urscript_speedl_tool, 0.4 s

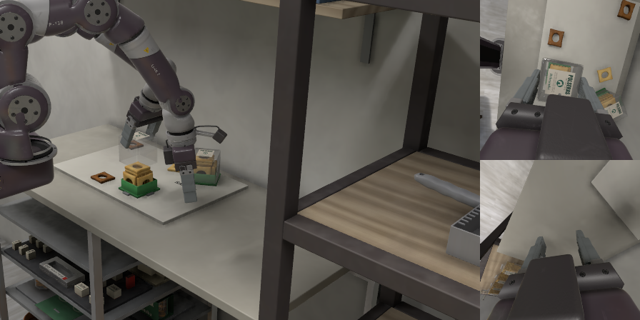R -89 652 1375, 14 99 2, -12 0 99, 62. L -248 629 1642, -33 90 29, 66 0 75, 76. Base. Camera 796, 2 38 92, 100 -5 0

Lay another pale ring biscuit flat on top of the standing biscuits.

speedl(in_tool([0.000, 0.000, 0.000, 0.00, 0.00, 0.00]), a=5) # right
rq_move(84) # right
speedl(in_tool([-0.012, 0.020, 0.037, 0.00, 0.00, 0.01]), a=5) # left
rq_move(56) # left
set_base([0.000, 0.000, 0.000])
